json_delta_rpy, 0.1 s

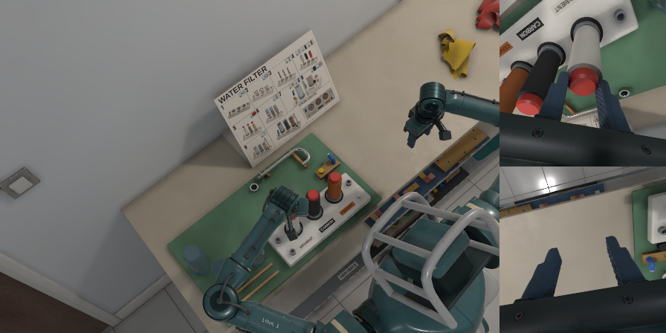R 361 -360 1063, 0 0 -100, 0 100 0, 54. L 452 66 1008, 17 -17 -97, 71 71 0, 33. Base. Camera -39 374 2393, 44 -20 -88, -62 -78 -13

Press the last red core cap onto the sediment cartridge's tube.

{"left": {"position": {"x": 0.3, "y": 0.3, "z": -0.2}, "grip": 0.63}}
